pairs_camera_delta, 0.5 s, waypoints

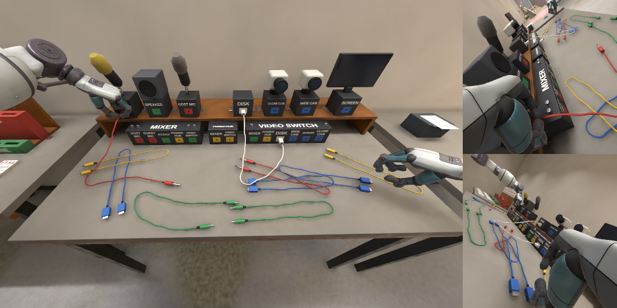R 503 68 520, -40 40 82, -69 -72 2, 9, tips 24 37 133, 26 80 136, 9 54 93. L -468 -157 658, -2 63 77, -98 14 -14, 0, tips 25 -48 133, 28 -67 135, 9 -55 81. Base. Head 0 45. Camera 481, 0 -71 -71

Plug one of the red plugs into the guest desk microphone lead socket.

R: position x=+0 y=+0 z=+0 grip=+1 thumb thumb_x=+0 thumb_y=+0 thumb_z=+0 index index_x=+0 index_y=+0 index_z=+0 middle middle_x=+0 middle_y=+0 middle_z=+0 | L: position x=-3 y=+1 z=+1 rotation rx=-0.4 ry=-0.1 rz=-0.3 grip=+10 thumb thumb_x=-1 thumb_y=+10 thumb_z=+0 index index_x=-2 index_y=-14 index_z=+1 middle middle_x=+0 middle_y=+2 middle_z=+11 | base forward=+0 left=+0 turn_left=+0.1
